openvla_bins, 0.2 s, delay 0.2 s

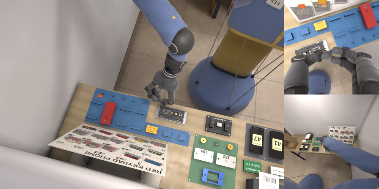R 72 25 993, -21 60 77, -79 -57 23, 0, tips 0 -12 158, 15 10 161, -15 8 159. Base. Camera 1012, -3 -38 -92

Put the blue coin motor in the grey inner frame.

157 138 131 147 148 133 0 128 128 128 128 128 128 128 128 128 128 128 128
